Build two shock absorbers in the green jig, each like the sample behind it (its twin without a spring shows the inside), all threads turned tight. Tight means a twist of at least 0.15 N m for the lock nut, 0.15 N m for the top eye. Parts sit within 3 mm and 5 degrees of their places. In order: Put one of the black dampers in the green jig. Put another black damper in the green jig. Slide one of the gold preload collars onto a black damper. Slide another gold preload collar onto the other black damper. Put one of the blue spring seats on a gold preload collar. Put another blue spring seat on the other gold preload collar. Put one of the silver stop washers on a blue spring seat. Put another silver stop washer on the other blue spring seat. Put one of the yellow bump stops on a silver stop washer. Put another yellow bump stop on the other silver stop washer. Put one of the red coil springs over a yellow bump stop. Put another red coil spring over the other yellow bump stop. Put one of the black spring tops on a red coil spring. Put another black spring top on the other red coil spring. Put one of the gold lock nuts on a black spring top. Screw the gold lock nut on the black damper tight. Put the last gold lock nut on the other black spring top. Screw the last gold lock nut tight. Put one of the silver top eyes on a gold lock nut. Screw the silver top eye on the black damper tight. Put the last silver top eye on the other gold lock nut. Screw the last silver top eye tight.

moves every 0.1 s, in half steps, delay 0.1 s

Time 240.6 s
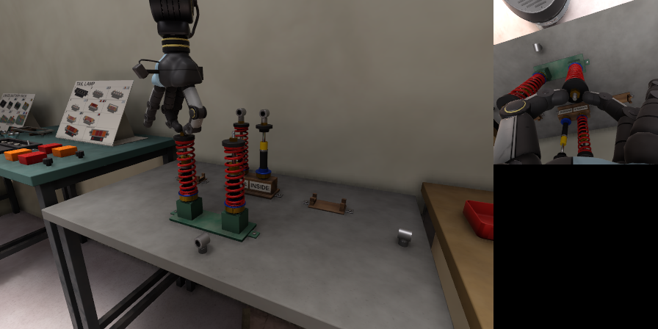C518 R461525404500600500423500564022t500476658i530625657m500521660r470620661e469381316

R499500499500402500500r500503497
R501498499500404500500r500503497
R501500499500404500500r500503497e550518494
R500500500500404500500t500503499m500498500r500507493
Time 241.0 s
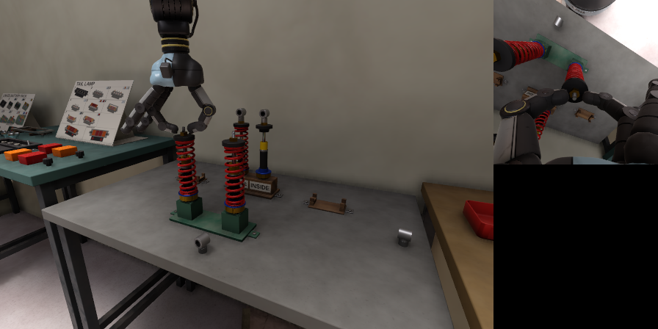C518 R461525403500600501400500496022t500476658i530625657m500521660r470617663e477383315

R500500500500404500500t500505499m500495500
R500500500500402500500
R501500499500402500500t500504500m500495500
R501500499500412500500t500498500m500495500
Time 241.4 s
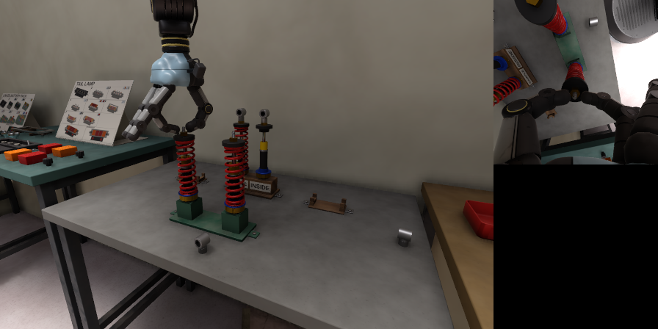C518 R461525403500600501429500430015t500480658i530625657m500518660r470618662e488388314

R500500500500444500500m500495500
R499500499500486500500m500495500
R499500499500538500500t500501500m500498499
R499500499500576500500t500506498i500495504m500494496r500503497
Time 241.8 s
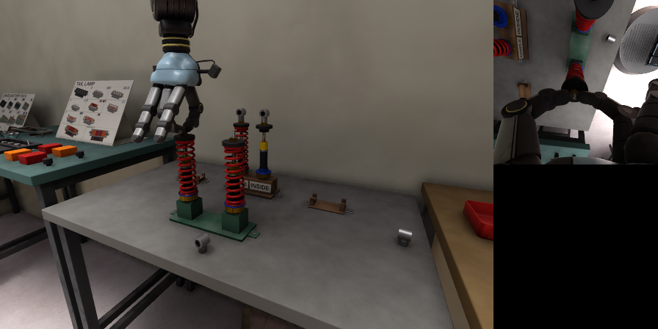C518 R461525403500600500464500407011t500478658i530625657m500513660r470619662e494391313

R497500500500594500500t500510496i500493506m500489493r500499500
R499500501500598500500t500511494i500493506m500484490r500496503
R499500501500598500500i500492506r500495504
R499500501500598500500t500512494i500492506m500482489r500496503
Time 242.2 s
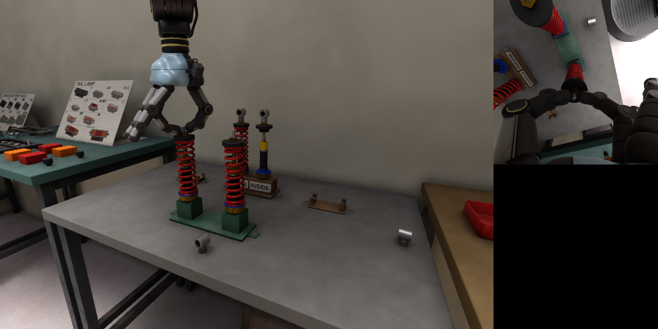C518 R461525403500600501415500447011t500479658i530619662m500514660r470614666e484386314

R499500501500598500500i500492506e462488506
R500500503500598500500i500492505r500498501
R501500501501598501500i500492505
R500502503501598501500i500492505r500498501
